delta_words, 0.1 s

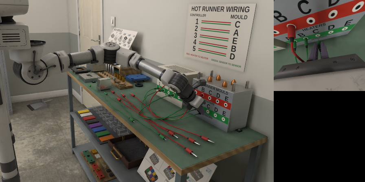R 317 438 1024, 61 71 36, 49 2 -87, 11. Base. Camera 505, 1 32 95, 100 -3 0

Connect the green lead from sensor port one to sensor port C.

R right 1 tipaway 0 close 11
